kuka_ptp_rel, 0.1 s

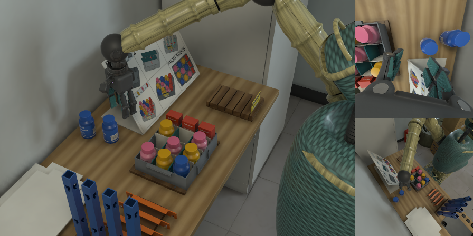R joints 134 -2 48 82 -35 -67 -28, 743 173 161, -1 -1 -100, 99 -14 -1, 60. Torso joints 466. Base. Camera -201 927 1187, 50 -54 -67, -74 -67 -1

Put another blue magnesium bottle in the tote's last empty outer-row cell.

PTP_REL {A1 -1.07, A2 -1.41, A3 -0.68, A4 -2.53, A5 0.42, A6 -0.43, A7 1.07}
GRIP(60.0)
